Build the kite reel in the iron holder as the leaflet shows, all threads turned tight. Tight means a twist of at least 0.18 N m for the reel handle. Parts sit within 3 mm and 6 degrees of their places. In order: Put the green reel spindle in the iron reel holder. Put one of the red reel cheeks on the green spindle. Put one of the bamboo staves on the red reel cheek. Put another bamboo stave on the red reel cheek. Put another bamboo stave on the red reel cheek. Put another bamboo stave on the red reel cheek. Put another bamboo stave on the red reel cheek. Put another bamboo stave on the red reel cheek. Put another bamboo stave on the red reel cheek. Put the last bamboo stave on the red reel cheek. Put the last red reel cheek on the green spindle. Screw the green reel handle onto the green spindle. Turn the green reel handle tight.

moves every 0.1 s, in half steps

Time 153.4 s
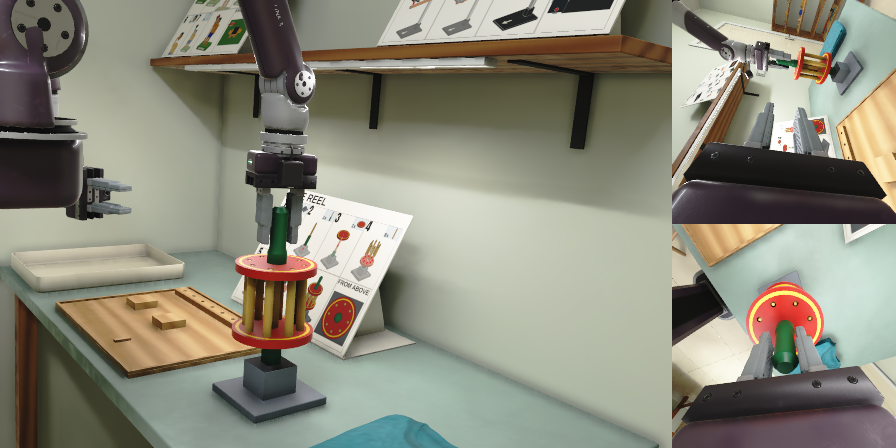C509 R484549486500600500586500552034e456435457 L410546538587500451501600501030e359479554

R502498498500390500500
R500498498500392502500
R500498498500392502500
R500500496500392500500
R500500496502392500500
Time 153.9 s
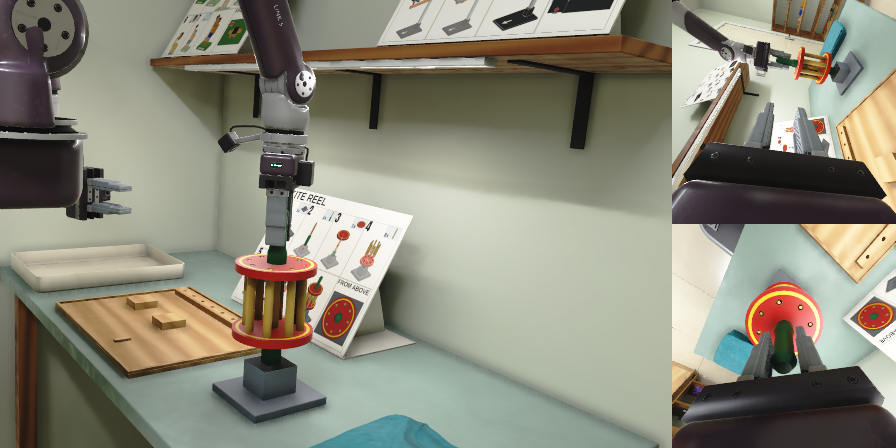C509 R484549486500600500499500600034e456435457 L410546538587500451501600501030e359479554

R500498496500390500500
R500498498500392500500
R500498498500406502466
R500498498500482500500
R500500496500566500500
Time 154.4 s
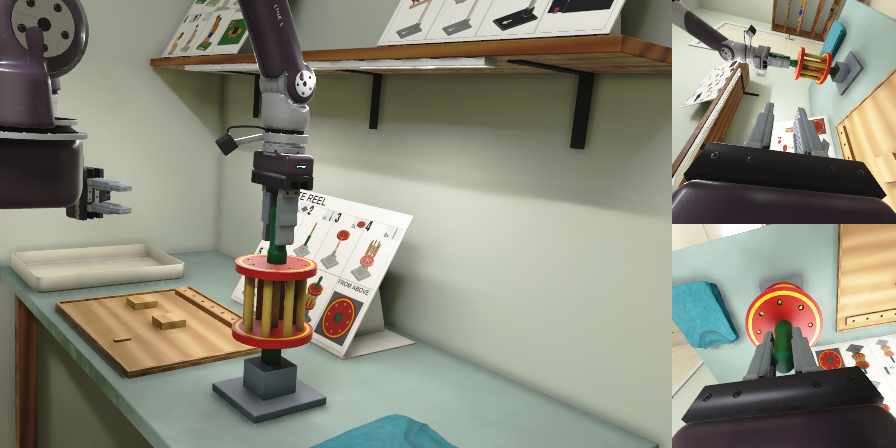C509 R484549487500600500446500584025e456435457 L410546538587500451501600501030e359479554

R500500496500604500500
R498500496500610500500
R500500498500610498500
R500498498500610498500
R500498496500610500500
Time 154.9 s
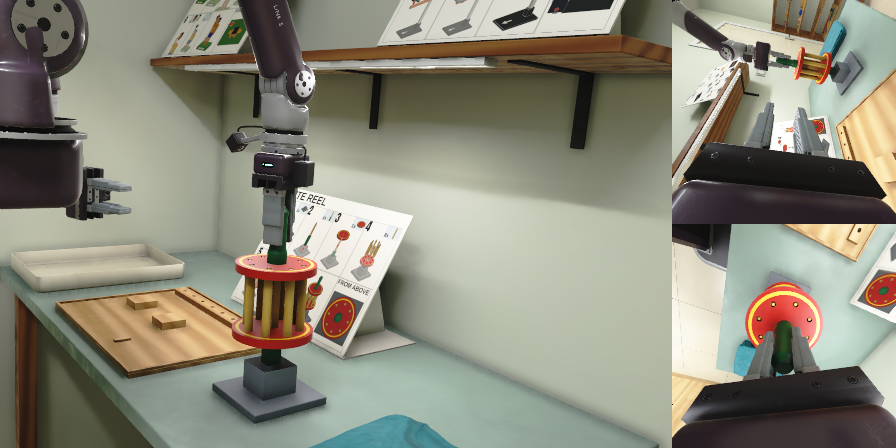C509 R484549487500600500545500589025e456435457 L410546538587500451501600501030e359479554

R500498496500610500500
R500500496500610500500
R500500496500610500500
R500500496498610500500
R500500496498610500500
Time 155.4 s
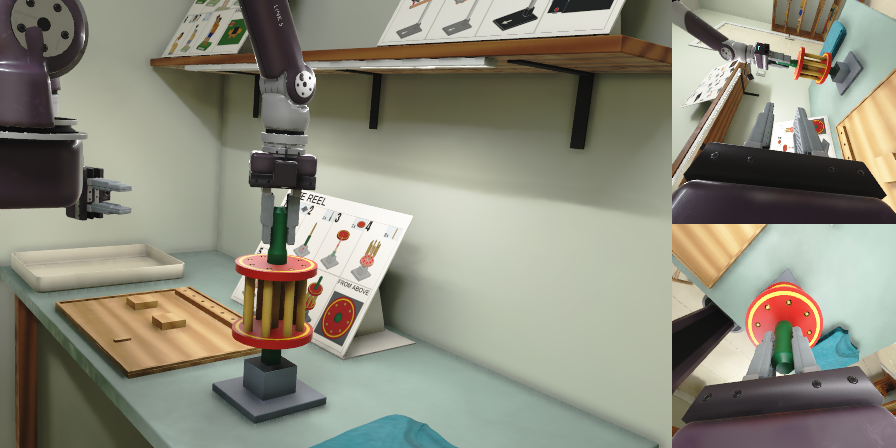C509 R484550487500600500600500507025e456435457 L410546538587500451501600501030e359479554

R498500496498610500500
R498498496500602500500
R498498498500564500500
R500498498500524500500
hold
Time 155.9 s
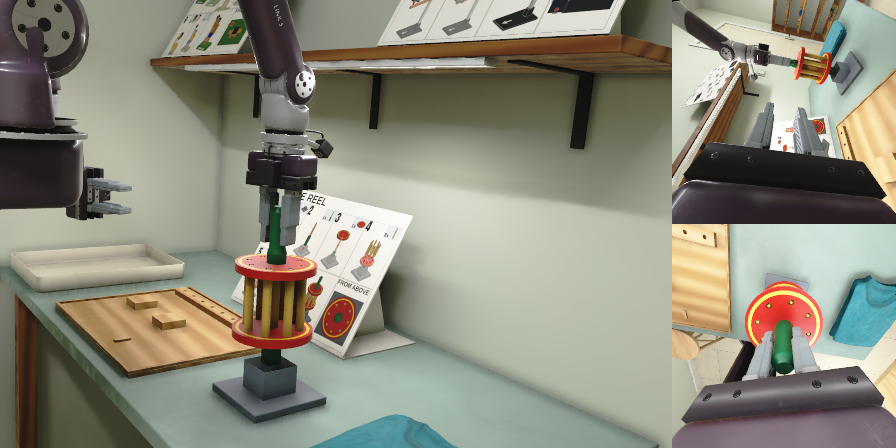C509 R484550486500600500587500450025e456435457 L410546538587500451501600501030e359479554

hold
R500498498500496500500
R500498496500492500500
R498498496500492500500
R498498496500496500535
hold
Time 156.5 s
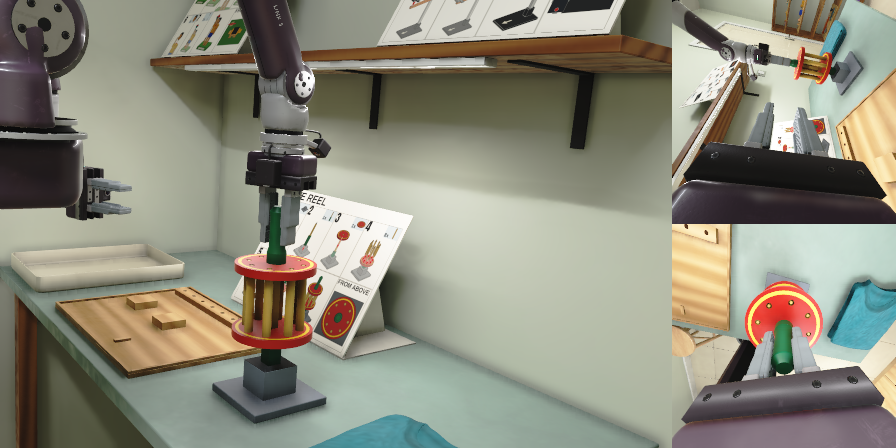C509 R484550486501600500589500454036e456435457 L410546538587500451501600501030e359479554

R500498498
hold
R500492498500500500534
R500456496
R501418492
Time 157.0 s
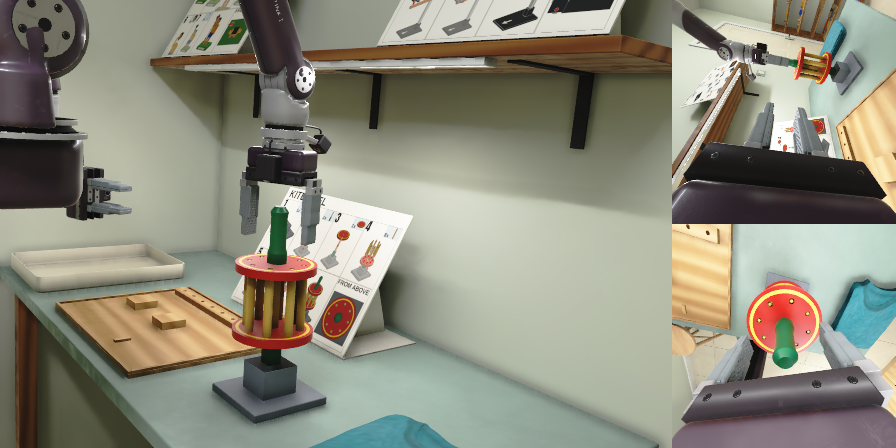C509 R484546487500600500589500454094e455433455 L410546538587500451501600501030e359479554

R507412473
R513428448
R520456425500500502500
R527482407
R530496398
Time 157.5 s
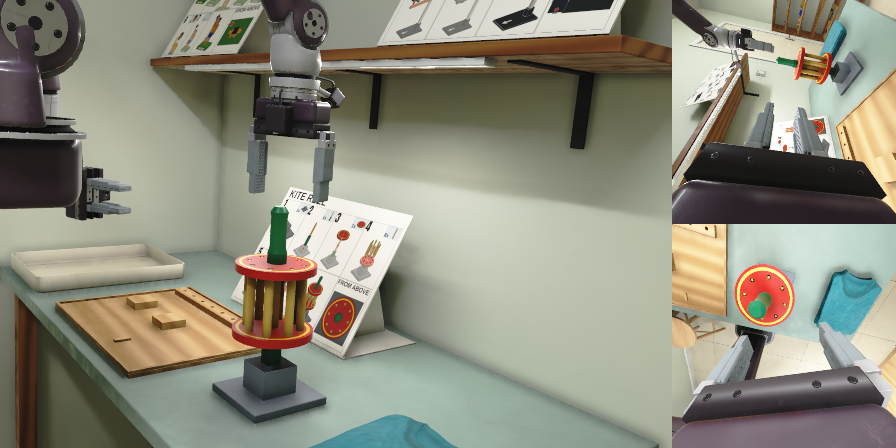C509 R488530472500600501589500454094e451422442 L410546538587500451501600501030e359479554

R527498397
R527496397
R524496403
R514496438
R503498476
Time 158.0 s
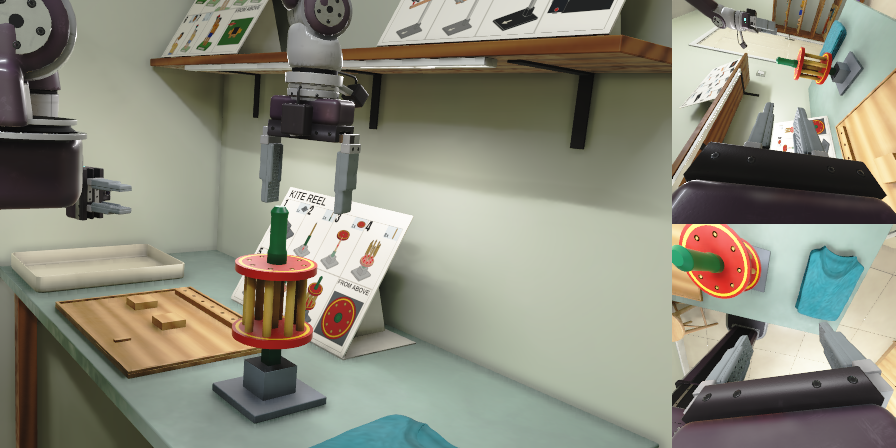C509 R495530448500600501589501454094e453420430 L410546538587500451501600501030e359479554

hold
R500500498
hold
hold
R486500542500494500460
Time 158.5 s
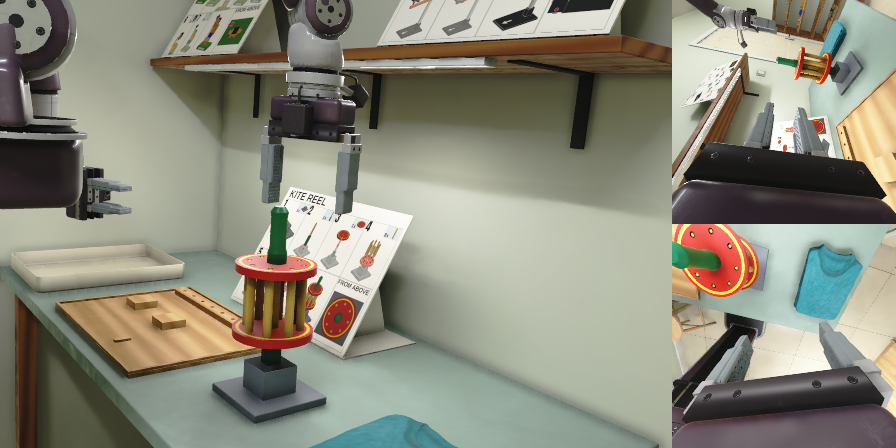C509 R495530448500600500589500454094e453420430 L410546538587500451501600501030e359479554

R473500587500488500460
R469500606500486500463 L498498500
R469502608502486500500
R469502606502486500500
R470504600502488500500
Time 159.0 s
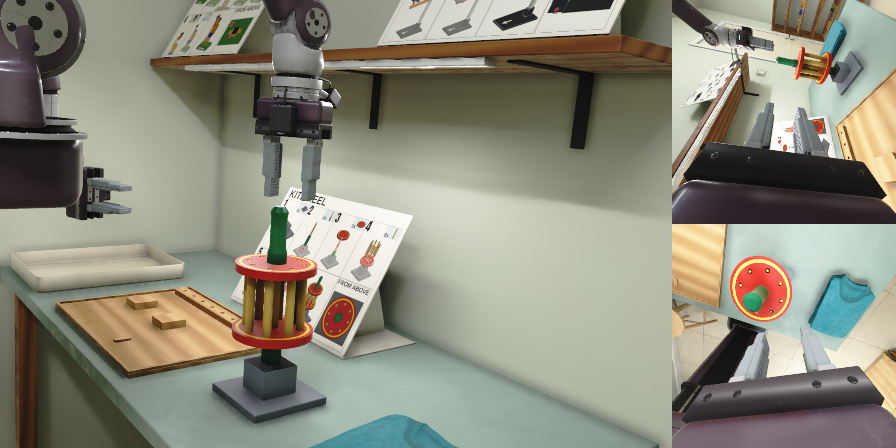C509 R487530475500600499594499465046e451423444 L410546538587500451501600501030e359479554

R477526573502490502500
R484548544504494502500
R494562519
R498570502
R500572496
